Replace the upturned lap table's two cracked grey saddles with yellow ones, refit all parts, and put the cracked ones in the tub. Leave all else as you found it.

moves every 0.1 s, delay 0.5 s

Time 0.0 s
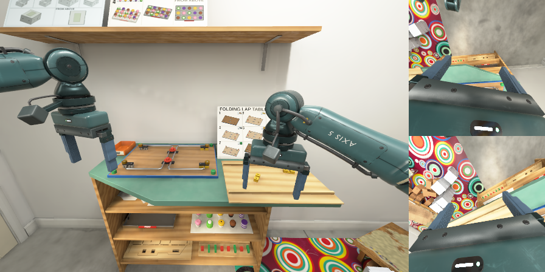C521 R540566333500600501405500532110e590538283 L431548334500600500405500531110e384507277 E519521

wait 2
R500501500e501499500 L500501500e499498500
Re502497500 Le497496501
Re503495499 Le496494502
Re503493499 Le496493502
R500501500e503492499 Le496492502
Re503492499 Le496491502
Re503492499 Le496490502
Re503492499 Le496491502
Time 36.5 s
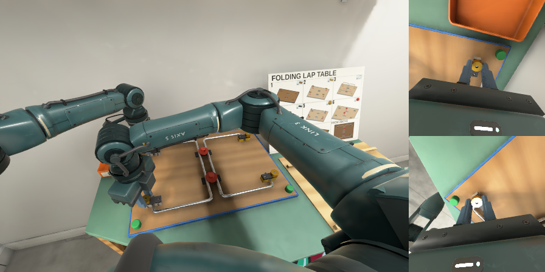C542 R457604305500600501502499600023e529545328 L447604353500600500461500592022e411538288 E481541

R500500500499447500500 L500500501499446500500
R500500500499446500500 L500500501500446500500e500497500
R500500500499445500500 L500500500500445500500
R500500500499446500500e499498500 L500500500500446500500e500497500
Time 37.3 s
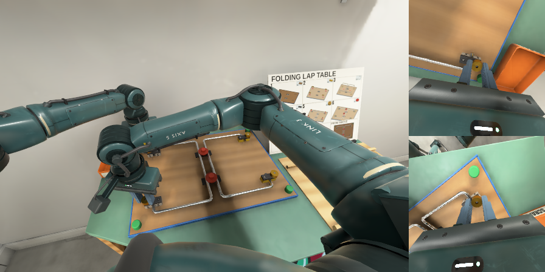C542 R457605305500600500400500493023e529543328 L446605353500600500412500452022e412538288 E481541

R500500500499451500500 L500500500500450500500
R500500500499457500500 L500500500499457499500e501498501
R500500500499475501500 L500500501500476499500
L500500501500492500500
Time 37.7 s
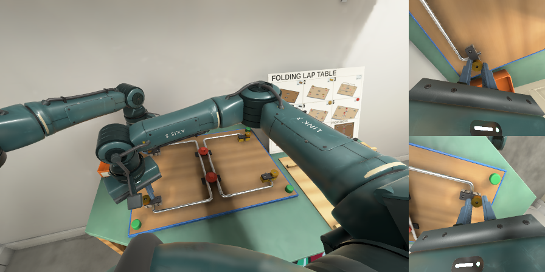C542 R457604305500600500438500421023e528541328 L447604353500600500476500403022e412536288 E481541

R500500500500499500500
hold
R500500500499501500514 L500500500500501500514
R500500500500506500511 L500500500500506500512
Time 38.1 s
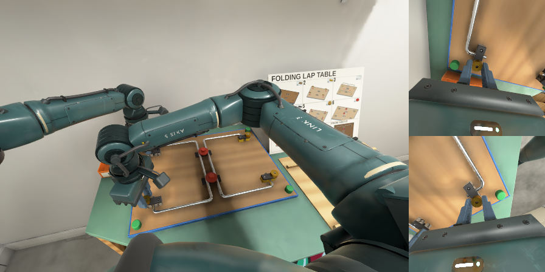C542 R457605305500600500493500400023e528541328 L446605353500600500534500406022e412535288 E481541

R500500500500513500500 L500500501500514500500
R500500500500530500500 L500501500500531500500
R500500500500547500500 L500501500500547500500
R501500500501553499500 L499500500500552500500e500501499
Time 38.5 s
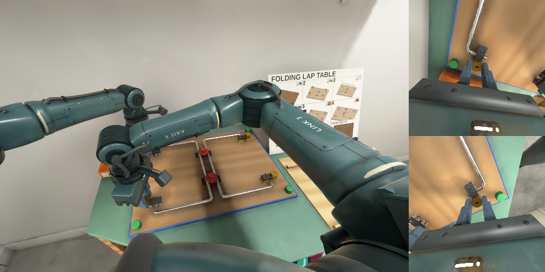C542 R457605305500600500494500400028e528541328 L446605353500600500536500407023e412535288 E481541

R501500500501554499500 L500499500501554500500
R500500500500554500500 L501499500501554500500
R500500500500554500500 L500500500500554500500e500501500
R500500500501554500500 L499501500500554500500
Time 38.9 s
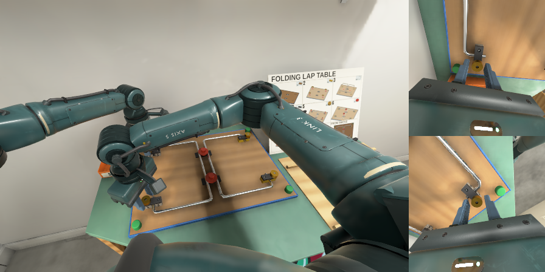C542 R457605305500600500452500412034e529542328 L447605354500600500492500400034e412537288 E481541

R500501500501555500500 L500501500500555500500
R500501500500554500500 L500501500500554500500e499501499
R499500501500554500500 L500500500501554500500
R500499500500554499500 L500499500501554500500
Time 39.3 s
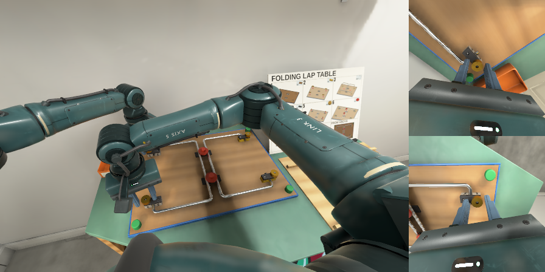C542 R457604305500600500403500476034e529543328 L446605354500600500421500438034e412537288 E481541

R500499500501555499500 L500500500500555500500e500500500
R500500500501555500500 L500500500500555500500
R500500500501554500500 L501499500501555500500
R500500500500555500500 L500500500501555500500
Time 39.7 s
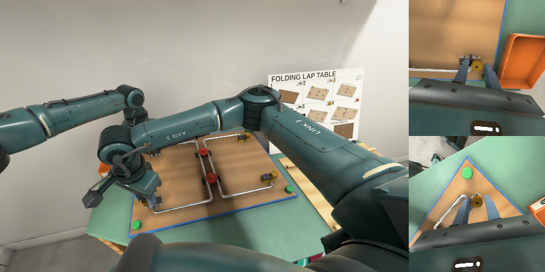C542 R457604305500600500417500555034e529544328 L446605354500600500401500516034e411538288 E481541

R500501499500554500500 L500501500500554500500e501499500
R500500500500554499500 L500500500500554501500
R500500500501554499500 L500499500501554500500
R500500500501554499500 L500500500501554500500
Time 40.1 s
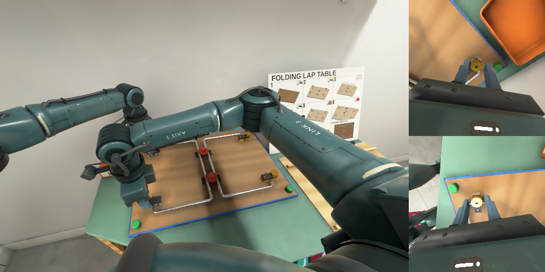C542 R457604305500600500485500599034e529545328 L446604354500600500446500584034e411538288 E481541

R500500500501555500500 L499501500501555500500e499501500
R500500500501554500500 L501500500500554500500
R500500500500554500500 L500500500500554500500
R500500500500554500500 L500500500500554500500e500498499
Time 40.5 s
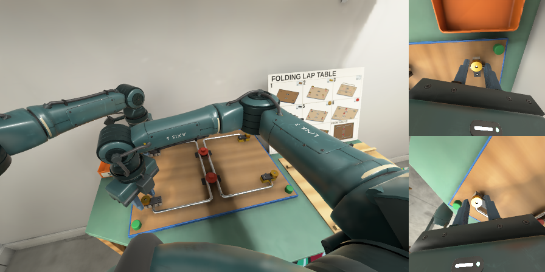C542 R457604305500600500562500578034e529547328 L447605354500600500525500597034e411539288 E481541

R500500500501552499500 L500500500501552500500
R500500500501541499500 L500500500501542500500
R500501500500528500466 L500501500500528500466
L500500500
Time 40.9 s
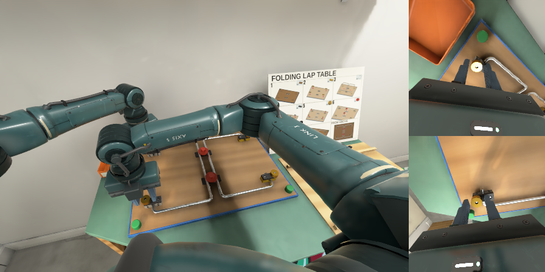C542 R457604305500600500600500506034e529549328 L447604354500600500588500547034e411540288 E481541

R500500500500497500500 L500500500500497500500
R500499500500479500500 L499500500500479500500
R500499500500464500500 L500500500500463500500e499497499
R500499500499453500500 L500500500500453500500
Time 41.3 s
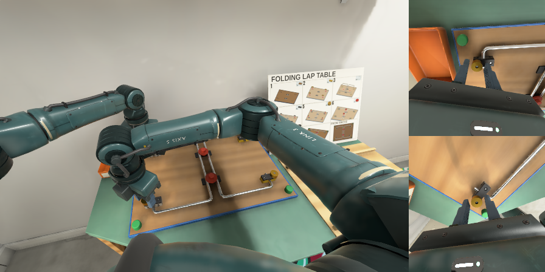C542 R457605305500600500584500446032e529551328 L446605354500600500599500485028e411541288 E481541

R500499500499447500500 L500500500499448500500
R500499500499446500500 L500500500499446500500e500498499
R500499500499446500500 L500500500499446500500
R500499500499446500500 L500500500499446500500
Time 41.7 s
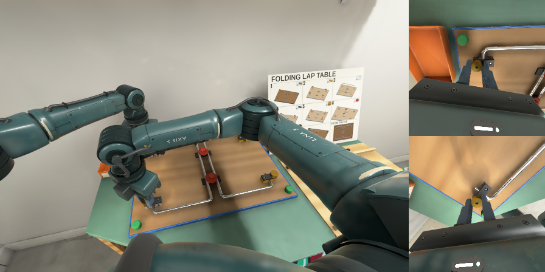C542 R457605305500600500596500471022e529550328 L447605354500600500599500513023e411540287 E481541

R501499500499445501500 L500500500499445500500e501496501
R501499500499446501500 L500500500499446500500
R501499500499445500500 L500500500499445500500
R501500500499445500500 L500500500499445500500
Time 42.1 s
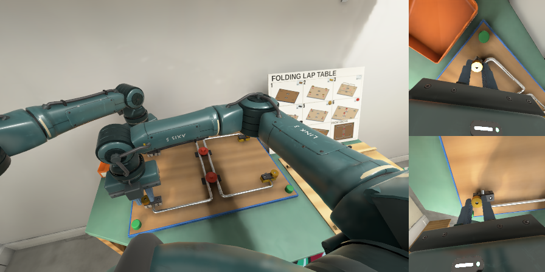C542 R457604305500600500587500549022e529547328 L446604354500600500559500580023e411539288 E481541

R501499500499446500500 L500500501499446500500
R501500500499445500500 L500500501499444500500e502497501
R501500500499446500500 L500500501499445500500
R501500500499446500500 L500500501499446500500
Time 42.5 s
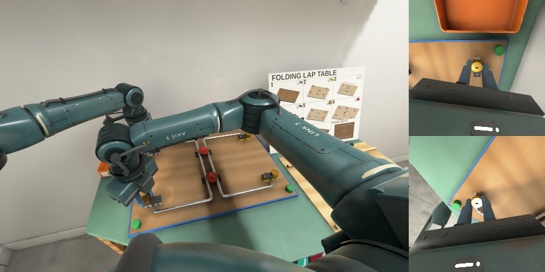C542 R457603305500600500522500598022e529546328 L446604353500600501480499598023e411538288 E481541

R501500500498445500500 L500500501500445500500e500498501
R501500500498445499500 L500500501500445500500
R501500500499446499500 L500500501500446500500
R501500500499446500500e499498500 L500500501500446500500e500497500
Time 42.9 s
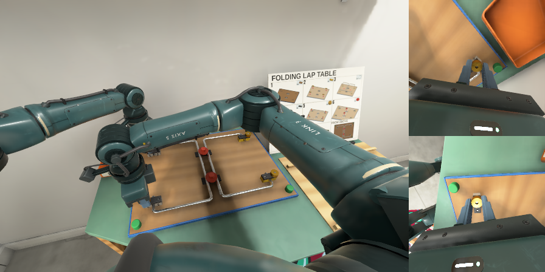C542 R457604305500600501443499582022e529544328 L446604353499600500414500552023e411538288 E481541

R500500500499446500500 L500500501500446500500
R500500501499446500500 L499500501500446500500
R500500500499445500500 L499500501500445500500e501497501
R500500500500446500500 L499500501500446500500
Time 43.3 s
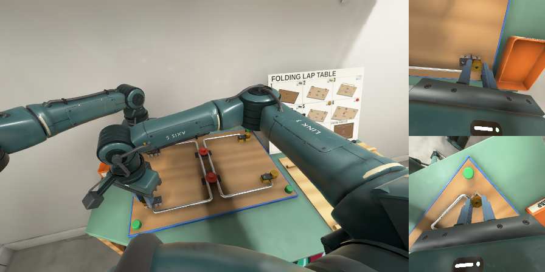C542 R457604305500600500401500513022e529543328 L447605353500600500404500471023e412538288 E481541

R500500500499447500500 L500500501500447500500
R500500500499450500500 L499500500500450500500e501496501
R500499501500457500500 L499500500500457500500
R500498500500475500500 L499499500500475500500
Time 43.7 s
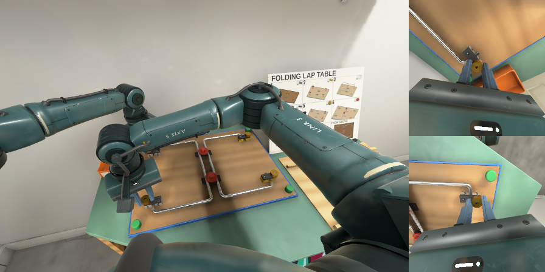C542 R457604305500600500424500435022e529542328 L447604353500600500457500410023e412536288 E481541

R500498500500492500500 L500497500500492500500
hold
hold
L500500500
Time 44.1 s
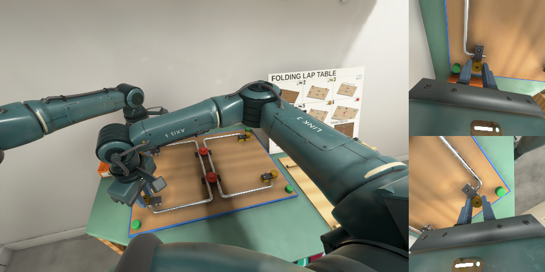C542 R457603305500600500487500401022e528541328 L446604353500600500529500404023e412534288 E481541

hold
R500499500 L500499500
R500493500500501500500 L500494500
R502487501500503500500 L499489499500503500500
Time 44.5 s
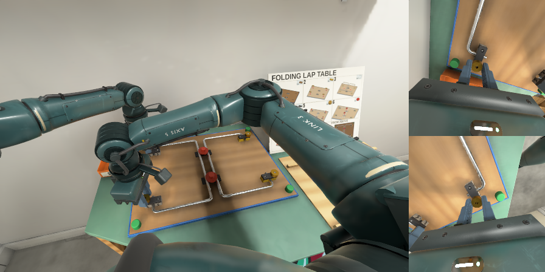C542 R457603305500600500494500400022e528541328 L447603354500600501535501406023e412534288 E481541

R507487504500511500500 L498491498500512500500
R513491508500520500500 L498497497500522500500
R521498512500531500500 L498501495500533500500
R527504515500541500500 L496504493500542500500e492500496
R531507518500547499500 L495505492500547500500e491499495
R531508518500548499500 L495505492500548500500
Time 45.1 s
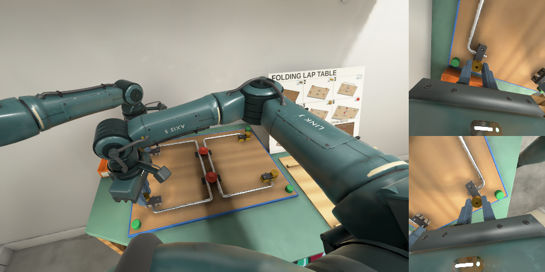C542 R458599305500600500490500401022e530539329 L446600353500600501531501405023e411533287 E481541

R529508516501544499500 L494506492500549500500
R525509514501538499500 L495506493500549500500
R517515510500527500500 L495505493500545500500e493502496
R510520505500515500500 L496506493500539500500e494501497
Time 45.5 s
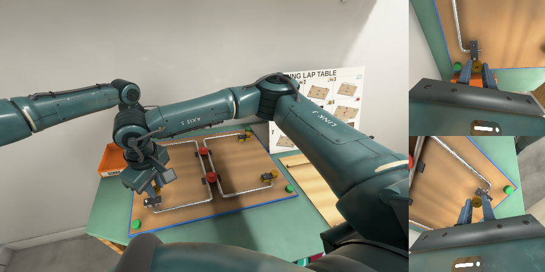C542 R468599311500600500441500419022e543539331 L445601351500600500477500403023e408533286 E481541

R505518502 L497509496500528500500e496502497
R500512500500501500500 L499514498500516500500e498507499
R500506500 L500514499500508500500
R500502500500500500516 L500511500501503500515
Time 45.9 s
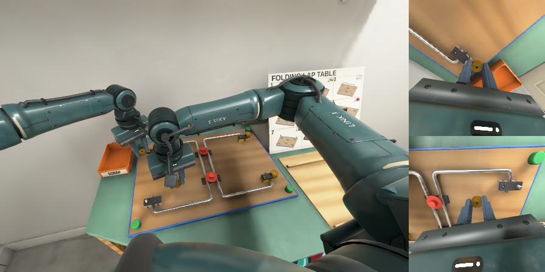C542 R480603318500600500405500469022e554542332 L442604348500600500418500443023e404535284 E481541

R500500500
hold
L499500500
hold
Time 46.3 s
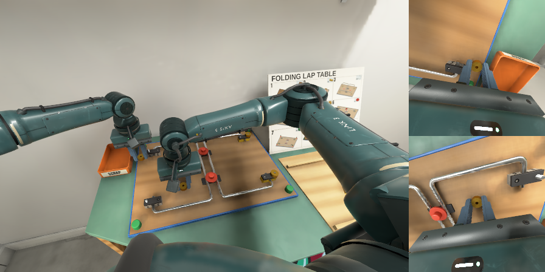C542 R481610319500600500403500477022e555544332 L441609346500600500403500476023e403538283 E481541

L500500500
hold
hold
R500495500 L500495500
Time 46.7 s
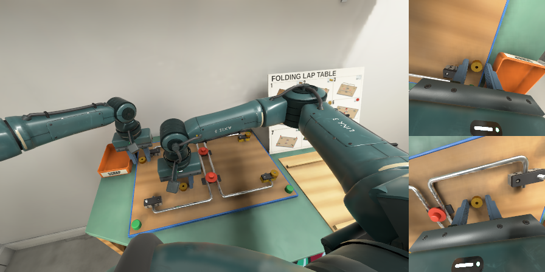C542 R481611319500600500403500477038e555545332 L441611346500600500403500478038e403539283 E481541

R499489499 L501489501500500500526
R494482496 L505483505
R487479492500500500526 L510479509
R476482485 L515480515
R467487479 L519484518
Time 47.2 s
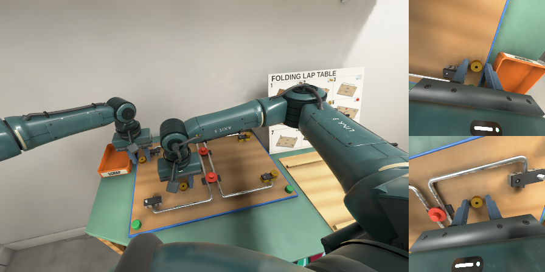C542 R481610319500600500403500477038e555544332 L441610346500600500403500478038e402538283 E481541

R465490478 L516489515
R470492481 L509493509
R478494486 L505496504
R487497492 L502499502500500500500
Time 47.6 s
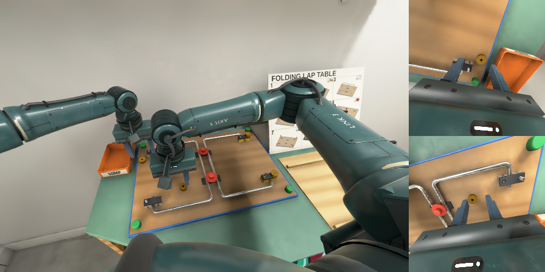C542 R475602315500600500403500477048e549541332 L445602350500600501403500477064e407535286 E481541

R494499497
hold
hold
hold
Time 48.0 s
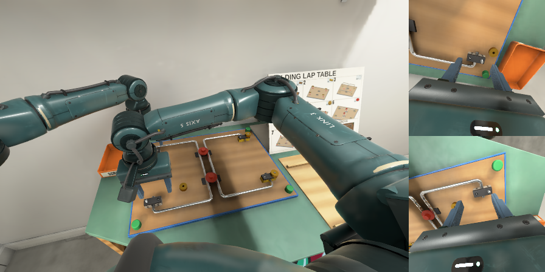C542 R462598307501600500403501477064e534539330 L450598354500600500403500478064e414535289 E481541

hold
R500504500 L500504500
R500509500 L500509500
R500516500 L500516500e501505500
R500519500 L499520500e502507502
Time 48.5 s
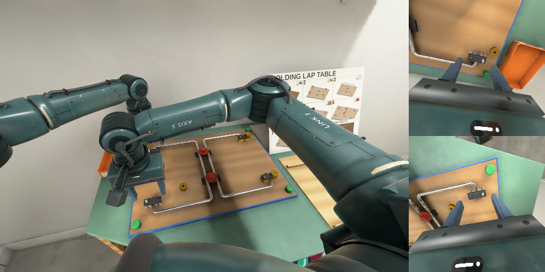C542 R461598306500600500403500477064e532539330 L450598354500600500403500477064e414535289 E481541

R500517500 L499517500
R499511500500500500477 L500511500500500500477
R500505500 L501506500
R500502500 L500503500
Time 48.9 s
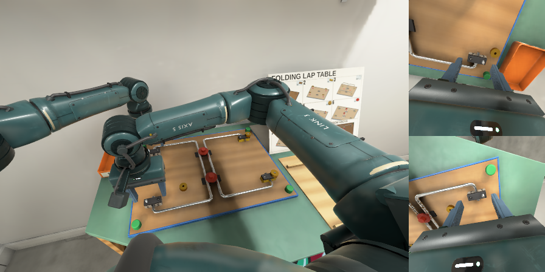C542 R461602306500600500403500477064e532541330 L450602354500600500403500477064e414536289 E481541

R500501500
hold
L500500500
hold
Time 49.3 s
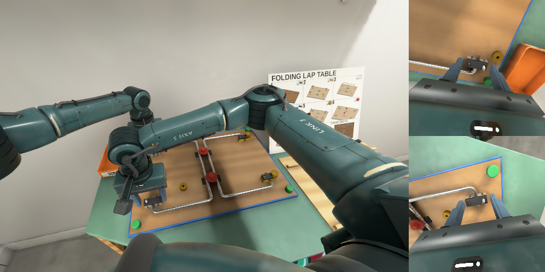C542 R461607306500600500403500477050e532544329 L450607354500600500403500477053e415539289 E481541

hold
R500495500 L500495500
R500489500 L500489500
R502483501 L503482500
R506481502 L507480501
R515489504 L516489503
R524500506 L525501505
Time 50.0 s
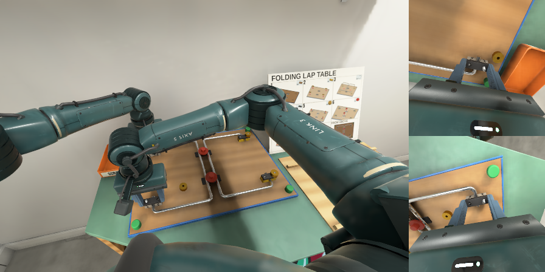C542 R461607306501600500403500477047e532544329 L450607354500600500403500477047e415539289 E481541

R531510508 L531510506
R532515508500500500500 L532514507e531507508
R524518506 L524518505
R512520503 L512520503
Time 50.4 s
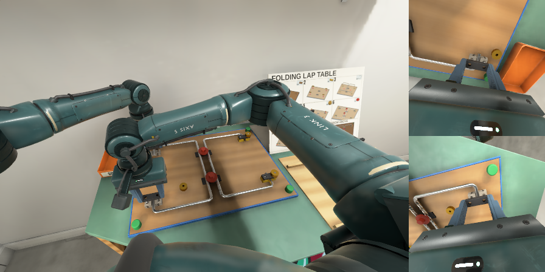C542 R463600307500600500403500477047e536540330 L452600355500600500403500477047e417536290 E481541

R504517501 L503517501
R501511500500500500517 L501511500500500500517
L500505500
R500501500
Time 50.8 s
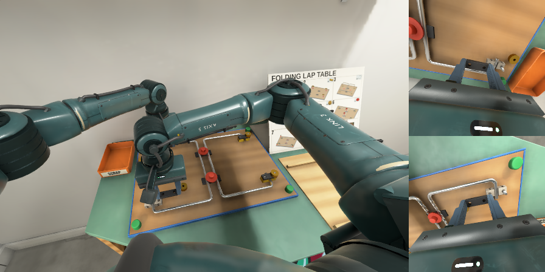C542 R476605310500600500403500477047e548543332 L465605357500600500403500478047e429540293 E481541

hold
hold
hold
R500495500 L500495500
